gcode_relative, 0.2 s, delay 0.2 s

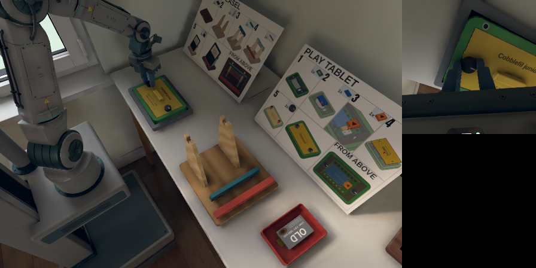R 439 173 807, -1 0 -100, 43 -90 0, 24. Camera 173 -568 1473, 34 49 -80, 81 -58 -2

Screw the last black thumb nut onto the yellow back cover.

G91 G1 X0.0 Y0.0 Z0.0 A0.0 B0.0 C0.0 S0.0
